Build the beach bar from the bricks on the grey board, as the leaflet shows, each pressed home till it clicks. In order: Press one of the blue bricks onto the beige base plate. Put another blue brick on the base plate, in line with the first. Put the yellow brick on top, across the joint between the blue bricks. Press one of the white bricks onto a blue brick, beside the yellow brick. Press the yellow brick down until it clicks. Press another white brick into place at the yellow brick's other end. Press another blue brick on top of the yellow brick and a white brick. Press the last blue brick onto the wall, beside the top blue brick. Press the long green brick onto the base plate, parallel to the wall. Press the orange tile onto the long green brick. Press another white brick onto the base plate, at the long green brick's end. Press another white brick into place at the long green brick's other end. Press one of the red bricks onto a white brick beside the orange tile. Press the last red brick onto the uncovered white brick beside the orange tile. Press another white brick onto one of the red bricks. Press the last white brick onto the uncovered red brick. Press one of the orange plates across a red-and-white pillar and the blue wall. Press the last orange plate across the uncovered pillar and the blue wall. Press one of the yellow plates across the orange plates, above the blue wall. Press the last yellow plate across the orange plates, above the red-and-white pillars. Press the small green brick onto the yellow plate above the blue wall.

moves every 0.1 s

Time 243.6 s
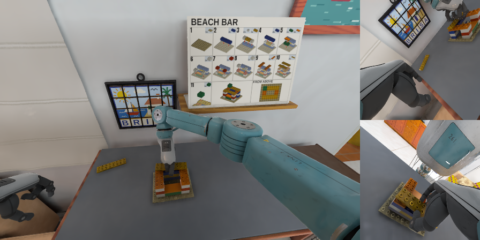C535 R492618332505600506506506400017t516523607i518565608m507545565e539561312 L404601291500600501485501401026t515482624i515425625m507456574e368547202 E484534

R499500500500492500500
R499502499
R500503500
R500503500
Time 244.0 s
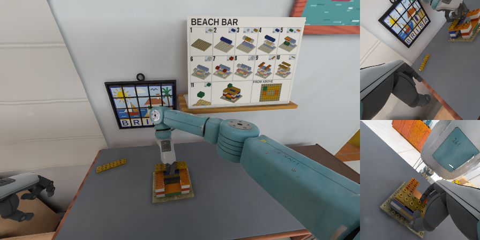C535 R492618332504600507512506401017t516523607i518565608m507545565e538561312 L404601291500600501485501401026t515482624i515425625m507456574e368547202 E484534

R500503500
hold
hold
R500500500
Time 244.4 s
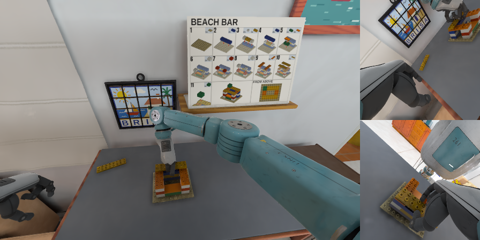C535 R492618332504600507513506401017t516523607i518565608m507545565e538561312 L404601291500600501485501401026t515482624i515425625m507456574e368547202 E484534

R500499500
R499498499
R499499499500501500500
hold
